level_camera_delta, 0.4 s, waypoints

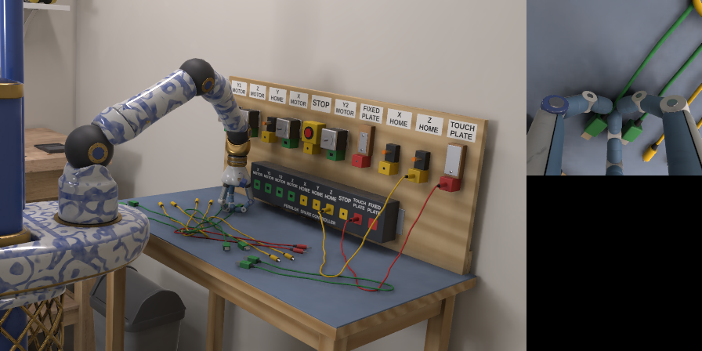R -49 583 1989, 0 100 0, -97 0 25, 7, tips 0 -11 132, 10 6 132, -10 6 132. Base. Camera 582, 2 23 97, 100 -7 0

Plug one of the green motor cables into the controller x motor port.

R500504499500499500493t500504500i496498499m504498499
